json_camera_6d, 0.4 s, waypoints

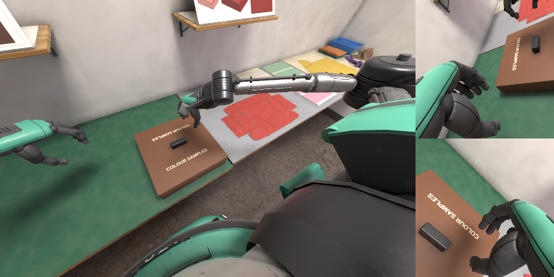R -66 -69 519, -10 56 82, -67 -65 36, 44, tips 15 17 124, 24 76 125, 6 76 125, -10 40 66, -21 39 59. L -363 31 372, 6 42 90, -45 82 -35, 50, tips 15 -14 124, 21 -79 126, 4 -79 125, -13 -79 122, -28 -82 109. Base. Head -30 48. Camera 559, 5 -60 -79
{"right": {"position": [-0.066, -0.069, 0.519], "rotation": [-0.732, 0.516, -0.444, -0.673, -0.647, 0.358], "gripper": 0.044, "thumb": [0.015, 0.017, 0.124], "index": [0.024, 0.076, 0.125], "middle": [0.006, 0.076, 0.125], "ring": [-0.010, 0.040, 0.066], "little": [-0.021, 0.039, 0.059]}, "left": {"position": [-0.363, 0.031, 0.372], "rotation": [0.892, 0.382, -0.241, -0.448, 0.822, -0.352], "gripper": 0.050, "thumb": [0.015, -0.014, 0.124], "index": [0.021, -0.079, 0.126], "middle": [0.004, -0.079, 0.125], "ring": [-0.013, -0.079, 0.122], "little": [-0.028, -0.082, 0.109]}, "base": [0.000, 0.000, 0.000], "head": [-0.522, 0.838]}

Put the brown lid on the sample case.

{"right": {"position": [-0.020, -0.102, 0.525], "rotation": [-0.654, 0.579, -0.487, -0.746, -0.599, 0.290], "gripper": 0.045, "thumb": [0.014, 0.017, 0.124], "index": [0.023, 0.077, 0.125], "middle": [0.006, 0.076, 0.125], "ring": [-0.010, 0.040, 0.066], "little": [-0.021, 0.039, 0.059]}, "left": {"position": [-0.363, 0.031, 0.372], "rotation": [0.892, 0.383, -0.241, -0.448, 0.822, -0.353], "gripper": 0.050, "thumb": [0.015, -0.014, 0.124], "index": [0.021, -0.080, 0.126], "middle": [0.004, -0.079, 0.125], "ring": [-0.013, -0.080, 0.122], "little": [-0.028, -0.082, 0.109]}, "base": [0.000, 0.000, 0.000], "head": [-0.519, 0.838]}
